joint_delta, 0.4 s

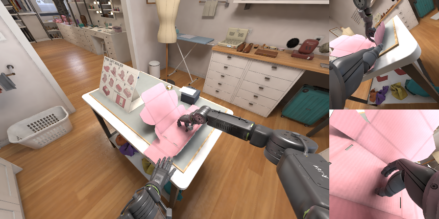R joints 65 35 -85 79 67 -41 8, 596 -114 825, -1 -1 -100, 77 64 -2, 41, tips 13 13 105, 20 67 106, 5 67 105, -8 34 56, -18 33 50. L joints -14 19 -48 129 -25 -60 34, 322 0 796, 24 -11 -97, -90 36 -26, 25, tips 47 -87 62, 22 -121 81, 4 -129 86, -15 -121 82, -34 -104 70. Torso joints 725. Base. Head 0 43. Camera 132 0 1402, 74 0 -68, 0 -100 0

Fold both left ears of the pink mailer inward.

R498493496489504497495503t500500500i500503500m501503502r500500500l500500501 L495300455346299461576501t500500500i500500500m500500500r500499499l500500501 B500500500
